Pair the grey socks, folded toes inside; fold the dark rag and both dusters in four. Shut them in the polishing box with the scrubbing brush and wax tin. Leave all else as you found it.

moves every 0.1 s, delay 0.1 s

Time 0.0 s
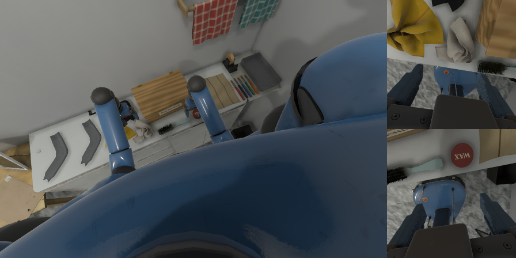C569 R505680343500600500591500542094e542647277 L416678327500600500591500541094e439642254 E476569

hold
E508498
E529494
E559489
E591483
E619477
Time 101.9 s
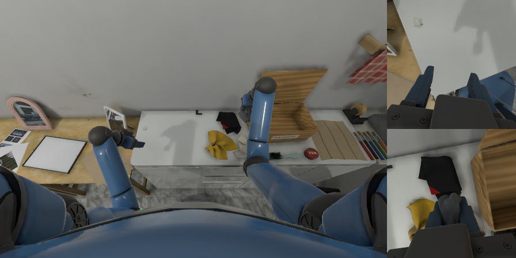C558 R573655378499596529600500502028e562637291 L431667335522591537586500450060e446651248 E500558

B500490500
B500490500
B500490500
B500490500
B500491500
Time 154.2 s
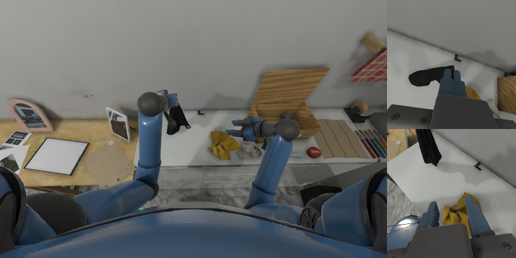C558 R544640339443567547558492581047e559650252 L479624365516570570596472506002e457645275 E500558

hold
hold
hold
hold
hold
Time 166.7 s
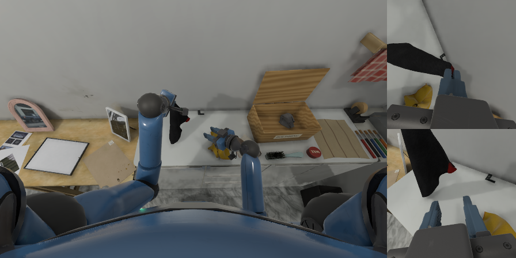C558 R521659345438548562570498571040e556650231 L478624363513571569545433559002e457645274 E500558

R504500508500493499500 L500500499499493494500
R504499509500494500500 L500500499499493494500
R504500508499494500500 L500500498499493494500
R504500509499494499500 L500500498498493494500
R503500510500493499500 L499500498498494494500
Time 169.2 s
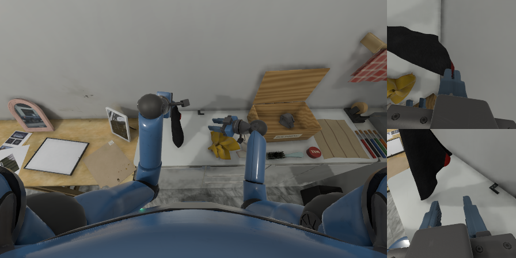C558 R526659357425550543548497588040e558650255 L478624361512572568509431571002e457645274 E500558

hold
hold
hold
hold
hold
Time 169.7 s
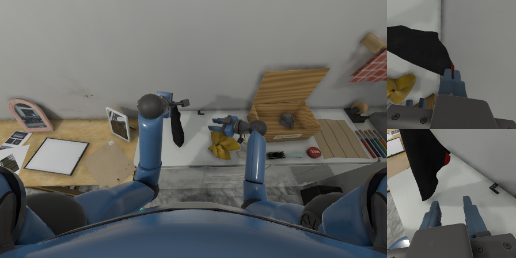C558 R526659357425550543548497588040e558650255 L478624361512572568509431571002e457645274 E500558

hold
hold
hold
hold
hold
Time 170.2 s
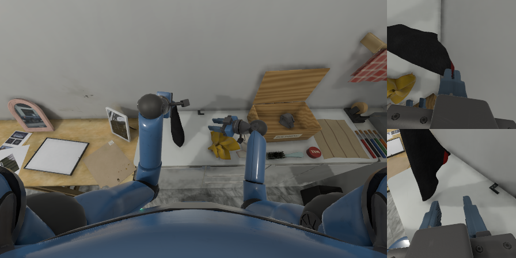C558 R526659357425550543548497588040e558650255 L478624361512572568509431571002e457645274 E500558

hold
hold
hold
hold
hold
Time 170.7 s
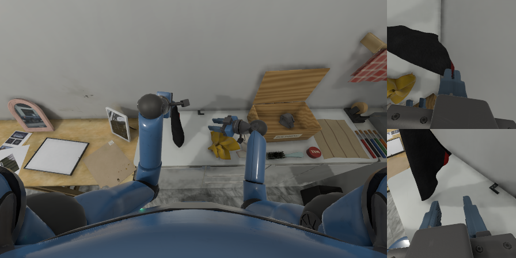C558 R526659357425550543548497588040e558650255 L478624361512572568509431571002e457645274 E500558

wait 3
R500500500500500499494 L497500503
R501500500 L494501508500499500500
R501500501500501499500 L490501514
R502500502500501498500 L487501518
R502500502499501498494 L486502520
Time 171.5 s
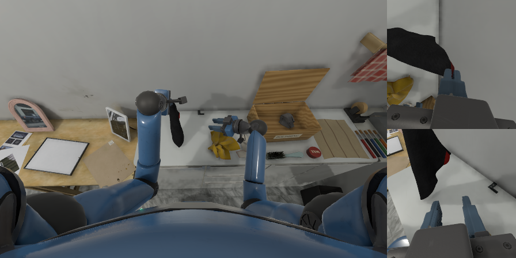C558 R526659357426551543549496587034e558650255 L475625366511572568508431572002e456645276 E500558

R502500502499501498500 L485502520500499500500
R502500502500501498500 L486502519500499501500
R502500502500502498500 L486501519500499501500
R503500502499502498500 L486502519
R503501502499501498500 L486502519500499500500
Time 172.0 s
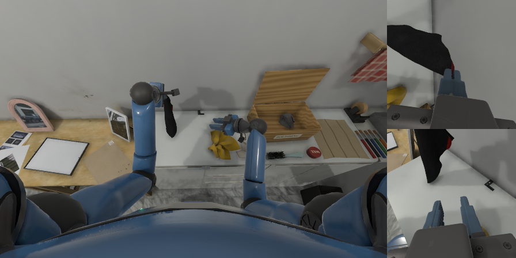C558 R527659358429555545551495586032e558650256 L467626377510572568508431572002e454642282 E500558

R502500503500501498500 L486502519
R502500503500502497500 L486502520500499501500
R503500503499502497500 L486503519
R503500503499501497500 L486502519500499501500
R503500503500502497500 L485502519499499501500
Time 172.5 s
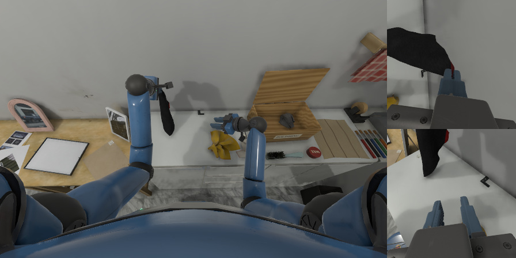C558 R529659360433559546553494585032e558650257 L459628388508573568508432572002e451639288 E500558

R503501503500502497500 L486503519
R504501503499503496500 L486504519500499501500
R506501505498503494500 L487504517500498501500
R508501508497504492500 L493506508500497502500
R510502509497506491500 L501507498500497502500
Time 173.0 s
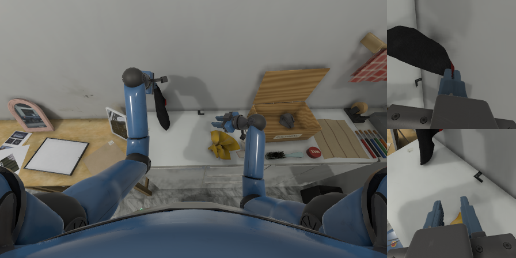C558 R531660362441565548556491582032e558649259 L452630398505574567507433574002e449635294 E500558

R509502508497505493500 L509506489500498501500
R507501506497504494500 L512504483500498501500
R506500505498503495500 L513503482
R505500504498502496500 L513503482499499501500
R504501504498502496500 L513504483499499501500
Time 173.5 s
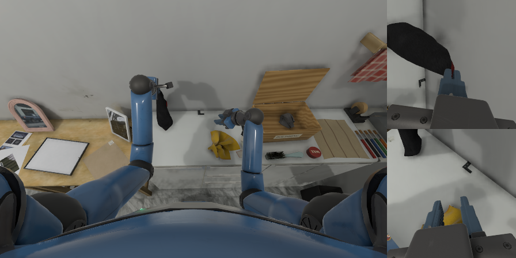C558 R535661366453574548561488578032e558648264 L457633391501574567506433574002e451639289 E500558

R505501505498503495500 L513505483500498500500
R505501505498503496500 L514506481500498500500
R505501504497502496500 L515507480499498500500
R505501504497502496500 L515508480499498500500
R504501504498502497500 L515509480499498500500
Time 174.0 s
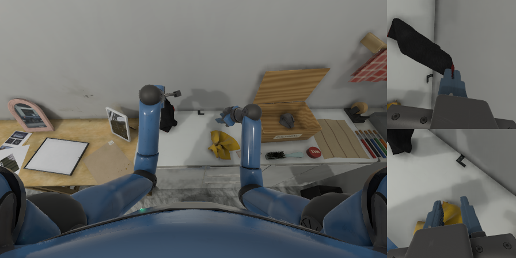C558 R538662369461580546564486576032e557647268 L465636381498575567504433575002e455643281 E500558

R504501504498502497500 L514510480499498500500
R504500504498502497500 L514511480498498500500
R504500504498502497500 L515511481498498500500
R504501503497502497500 L515512481499498499500
R504501503497502497500 L514512481499498499500
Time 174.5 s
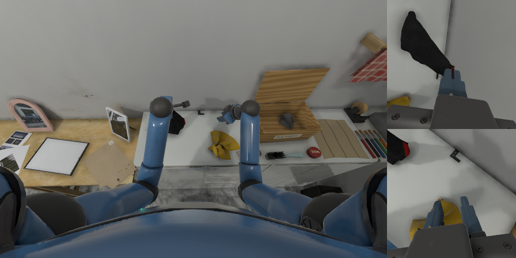C558 R540662371468584544566486574032e557646272 L473642370495576565502435576002e457646272 E500558

R503500503498502497500 L513513481499498500500
R503500503498502497500 L513514482499498500500
R504500503498502498500 L514514482499498499500
R503500503498501498500 L513515483499498499500
R503501503498501498500 L513516483499498500500
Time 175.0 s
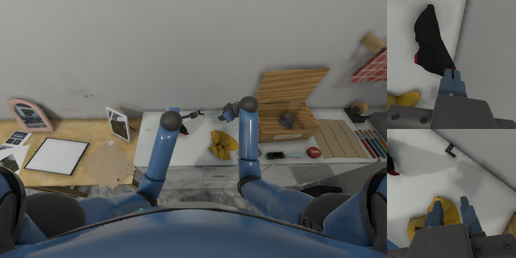C558 R542663373474587542568486572032e557645275 L480650360494577563498436577002e457648262 E500558

R503500503498501498500 L513516483499498500500
R503500502498501498500 L512517484499498499500
R502501502498502498500 L511518484499498499500
R502501502 L511518484499498499500
R502500502499501499500 L512517485499498499500
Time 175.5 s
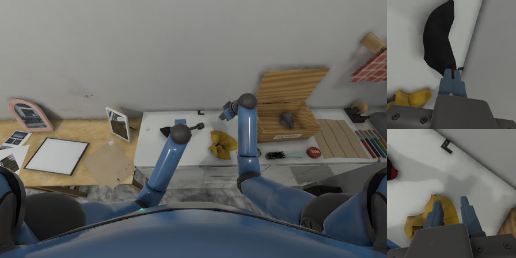C558 R544663374478589539569486571032e556644278 L487660351492578562494438578002e455650254 E500558

R502499502499501499500 L511518486498498500500
R502500502499501499500 L510518486498497500500
R502500501499500499500 L510518486
R501500501499500499500 L510519487499498499500
R501500501499501499500 L509519488499498499500
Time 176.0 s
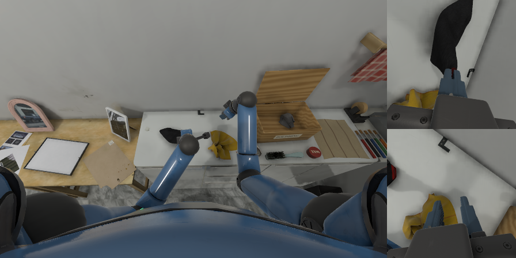C558 R545663375480590538569486571032e556643280 L493670343489580560491439579002e453650249 E500558

R501500501499501499500 L509519488498498499500
R501500501 L509519488498498499500
R501500501499500499500 L509519488499498499500
R501500501499501499500 L509519488499498500500
R501500501 L508518489499498500500
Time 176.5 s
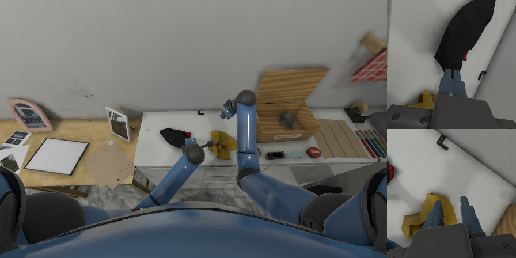C558 R545663376482592536570486570032e556642282 L498681336488581557487441580002e451651246 E500558

R501500501499500500500 L507516490498498499500
L506514491
L506513493
R501500500500501499500 L506513493499499500500
L505512492
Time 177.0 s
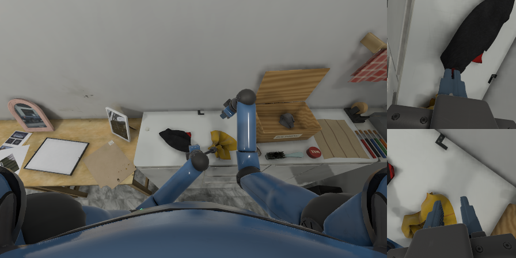C558 R546663376482592535570487570032e556642283 L501689331487582555484443581002e450651245 E500558

L505512492499499500500
R501500500499500500500 L505513493498499500500
L506513493
L506512493499500499500
R500500501 L505513493499499499500
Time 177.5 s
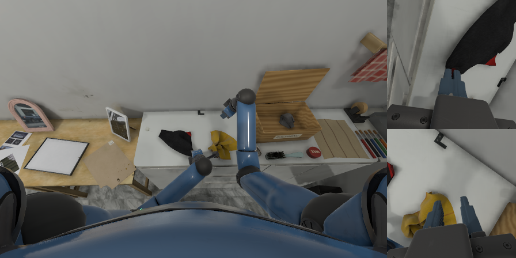C558 R546664376483592534571487569032e556642283 L504696327486583553483445582002e451651246 E500558

L505512493498499500500
R500499500500500499500 L504510495
L502507496
L501503498
hold
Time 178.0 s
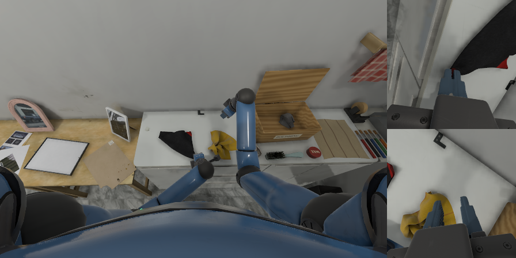C558 R546664377484593534571486569032e556642283 L506702325486584552482447583002e451651246 E500558

hold
hold
R495502499499500500497 L500500500
R488505498498500499500
R480508498497500499500
R473510497496500498500
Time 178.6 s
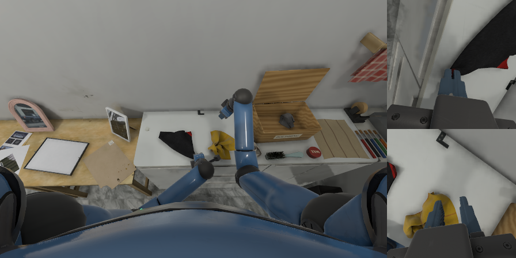C558 R543665376485593532571487570029e555642284 L506702325486584552482447583002e451651246 E500558

R471511497495500498500
R471511496495499498500
R472512496495499498500
R472513496495499498500
R473512497495499498500
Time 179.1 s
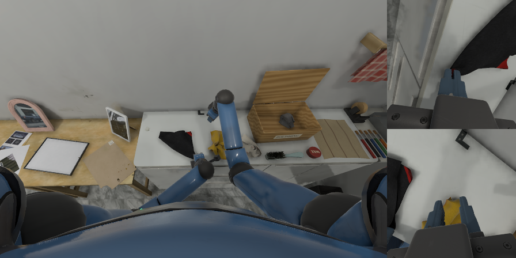C558 R527672374488597523570491571029e549640286 L507702325486584552482447583002e451651246 E500558

R473512497495499498500
R472514497494499498500
R473515497494499497500
R476514498495500498500
R479513498495500499500
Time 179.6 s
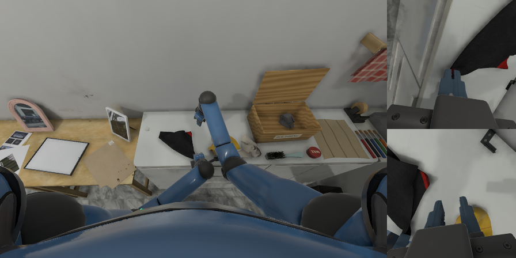C558 R512680373493599513568496573029e542637290 L507702325486584552482447583002e451651246 E500558

R481513498496500499500
R482513499497500499500
R482513499496500499500
R482513499496500499500
R483514499496500499500
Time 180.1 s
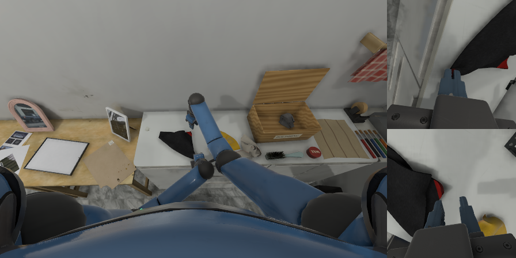C558 R502687372495600504568500573029e535632295 L506702325486584552482447583002e451651246 E500558

R485516499495500499500
R489515499496499499500
R495514499497499499500
R499514499
R500512499
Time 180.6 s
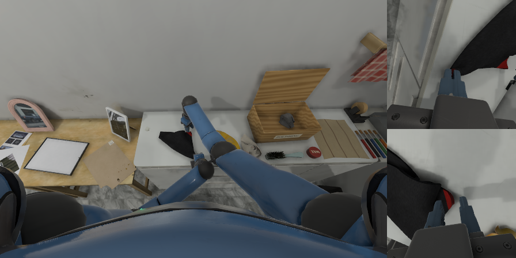C558 R496696372497600497568504574029e530625301 L507702325486584552482447583002e451651246 E500558

R500509500
R500506500
hold
hold
R500500500
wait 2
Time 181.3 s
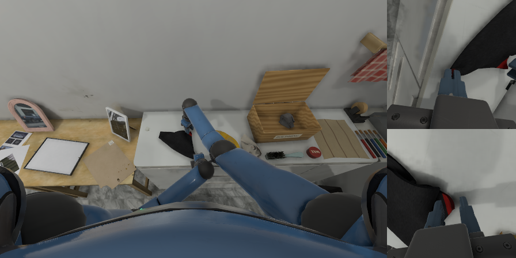C558 R496700372497600497568504574029e530624302 L507702325486584552482447583002e451651246 E500558

R500500500
R500502500
R500504500
R500504500
R500505500
R500505500
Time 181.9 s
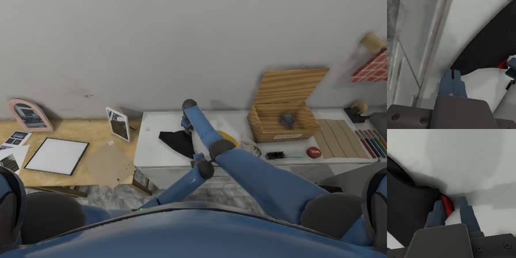C558 R496701372497600497568504574029e530624302 L507702325486584552482447583002e451651246 E500558

R500505500
R500505499
R500505500
R500505500
R500504500500501499500
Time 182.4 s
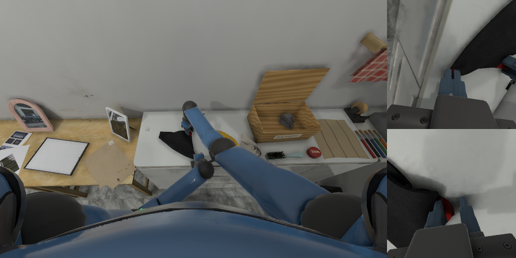C558 R496704372497600497568504574029e529623303 L507702325486584552482447583002e451651246 E500558

hold
R500502500500500500500
hold
hold
R500502500500500500496
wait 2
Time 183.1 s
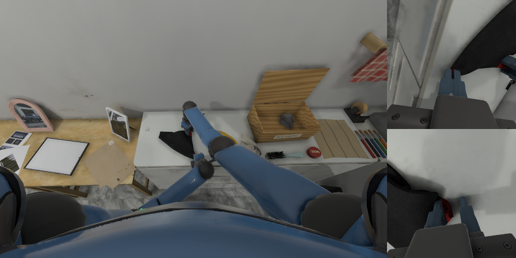C558 R496705372498600497568504573029e529621305 L506702325486584552482447583002e451651246 E500558

hold
hold
R501502499500500500496
hold
R501502500500500499496
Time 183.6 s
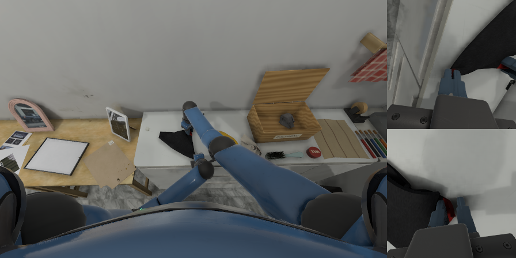C558 R496705372497600497568504573021e529622305 L507702325486584552482447583002e451651246 E500558

hold
R501502499500500500496
hold
R501502499500500500497
hold
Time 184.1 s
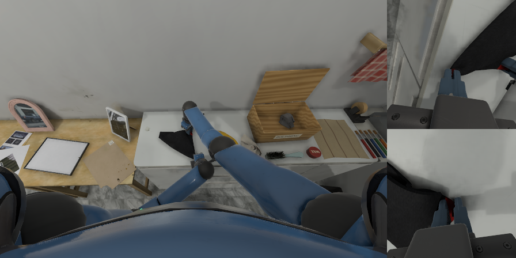C558 R496705372497600497568504573010e529622305 L507702325486584552482447583002e451651246 E500558

R501502500500500499497
hold
R501502499500500500497
hold
hold
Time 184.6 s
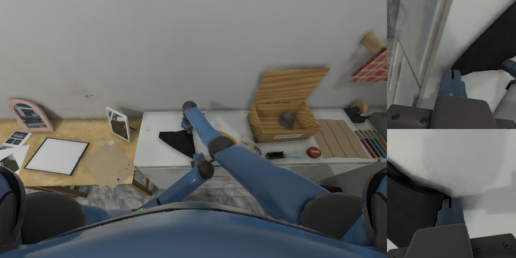C558 R496705372497600497568504573003e529622305 L507702325486584552482447583002e451651246 E500558

hold
hold
R501499500501502500506 L498498500500500498500
R501494500503505501500 L495495500500501496500
R501487501504508502500 L490490500500502493500
R501481501505510503500 L486486500500503491500
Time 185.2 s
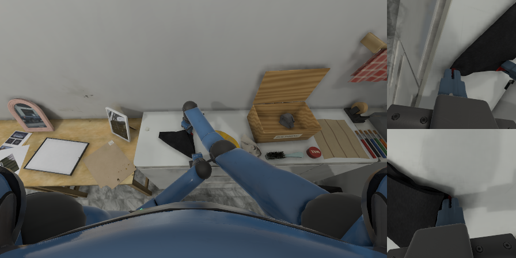C558 R496703372496600500572503570003e530624302 L505700325490585552481447583002e450651244 E500558

R501479500505511503500 L482484500501504492500
R501479499505511503500 L481483499501503492500
R502481500504511503500 L483484499501503493500
R502484500503511504500 L485486500501503495500
R501486500502511505500 L486488501501503496500
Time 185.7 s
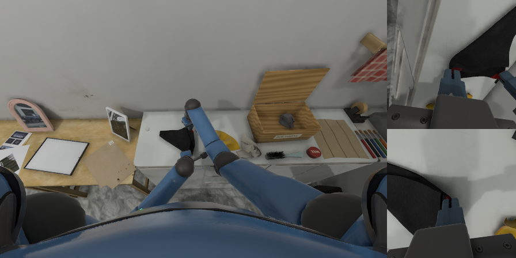C558 R497692372491599510584502554003e534632294 L496691325506585553479450584002e440650235 E500558

R501488499501512505500 L487489501501503497500
R500488499501512505500 L486489501501503498500
R500489498501512505500 L485489501502503498500
R500488497501512506500 L485488501502503497500
R501487497501512506500 L484487501501503497500
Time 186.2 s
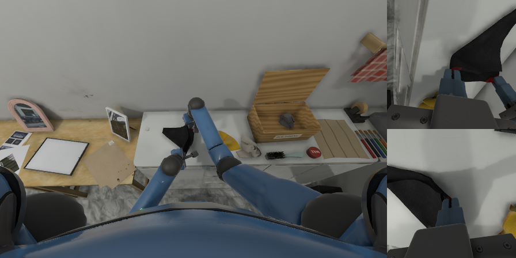C558 R497685371485598516594510533003e537636289 L488685325514583554481448584002e438649227 E500558

R501487496501513505500 L483486502501503498500
R501487496501513505500 L483487502501503498500
R501488496500512505500 L484487502501503497500
R501487496500512506500 L484487502502503497500
R502487496501512506500 L485487502502503498500
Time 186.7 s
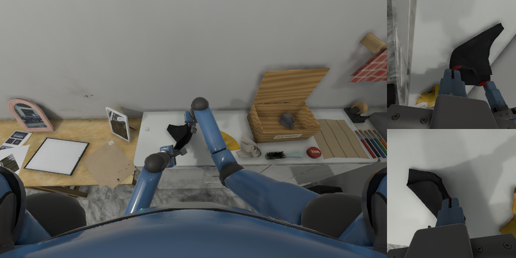C558 R497678369479595521598519511003e539639285 L479678326522581555483448584002e440647221 E500558

R502487496501512505500 L486487502501503498500
R501487496501512505500 L487487503501503498500
R501488495500512506500 L488487503501503498500
R501488494500512507500 L488487503502502499500
R501487494500511507500 L488487503502501500500
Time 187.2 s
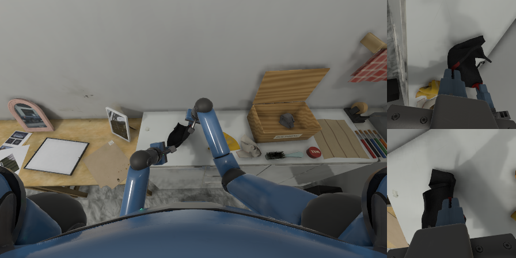C558 R498671367474592528595530488003e541642280 L471671328529578556486446583002e445647219 E500558

R501487493500511507500 L489487503502502500500
R502486492499511508500 L489487503502502499500
R502486492499511508500 L489487503501502499500
R502486492500512507500 L489486504502502499500
R502487491500512507500 L489487505502502500500
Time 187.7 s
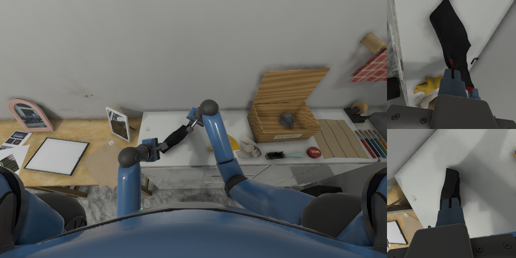C558 R499664363468588534585543469003e544644276 L465663329532576557488443581002e449648221 E500558

R501488490499511507500 L490488504502502500500
R501488490499511507500 L491487504502502499500
R501488491500511507500 L491487505502502499500
R501488491500511507500 L492489504
R501490491499511508500 L493490504502502500500
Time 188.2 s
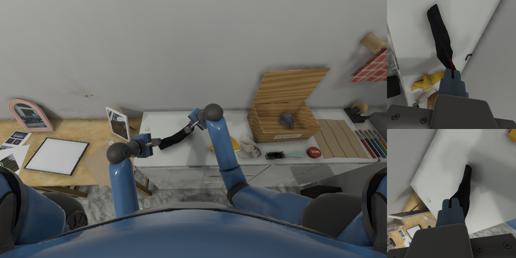C558 R500657358464584541570553451003e546646270 L460656332535573559491440580002e451649226 E500558

R501491491499511508500 L494491504502502499500
R501492491500511507500 L495491503502502499500
R500491490500511508500 L494491504502502500500
R500491488499511509500 L494491504502502500500
R500492487499510509500 L494492504501502500500
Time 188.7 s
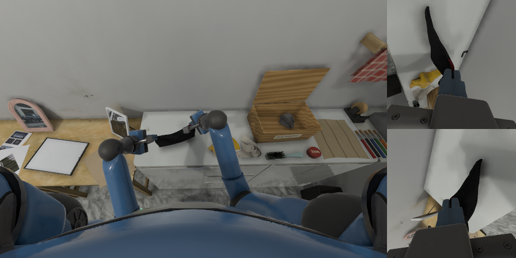C558 R500652352461579548549561438003e548648263 L456651334538571560493438578002e452650231 E500558

R500492488499510508500 L494492505501502500500
R500492488499510508500 L495492504502502500500
R499493488499510509500 L496493504502502500500
R500494487499510509500 L496493504502502500500
R500494487499510509500 L496494504
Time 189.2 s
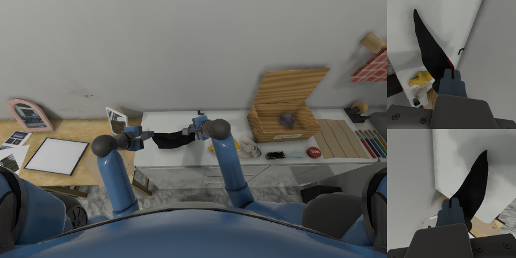C558 R500648345459573554525566429003e551650255 L453647336540569560496435576002e451650237 E500558

R500495487499510509500 L497495504501502501500
R500496488499509509500 L498496504502502501500
R500497491499507507500 L499498503
R500499493500505505500 L500499502501501500500
R500499496500503502500 L500499501
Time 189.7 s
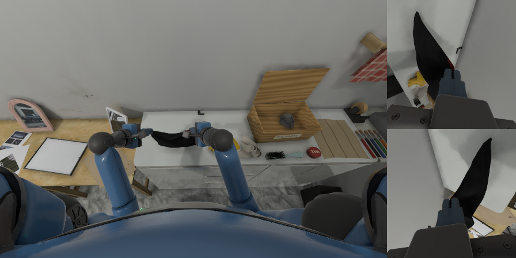C558 R500646339457568559503567426003e555651246 L452645338541568561498433575002e450651240 E500558

L500499500
hold
hold
hold
hold
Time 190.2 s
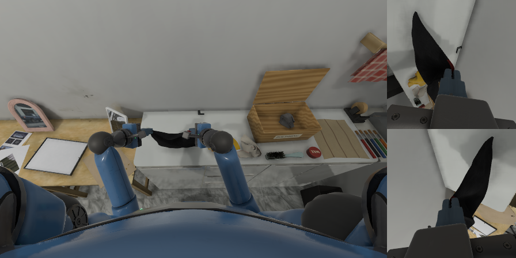C558 R500645339458568560502567426003e556651245 L452645338542567561499433574002e450651240 E500558

hold
R500500500
hold
hold
hold
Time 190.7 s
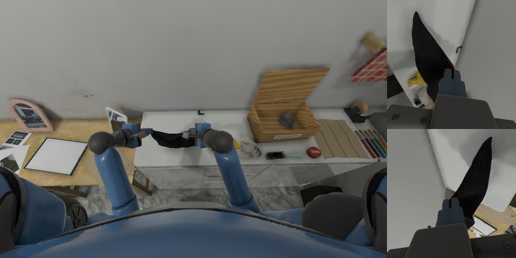C558 R500646339458568560502567426003e556651245 L452645338542567561499433574002e450651240 E500558

hold
hold
hold
hold
hold
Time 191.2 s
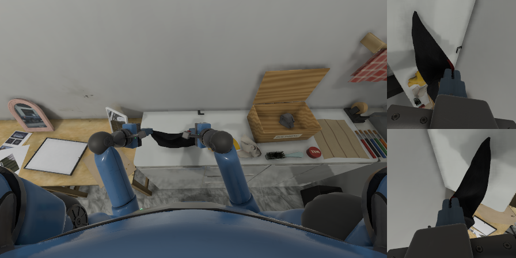C558 R500646339458568560502567426003e556651245 L452645338542567561499433574002e450651240 E500558

hold
hold
hold
hold
hold
hold
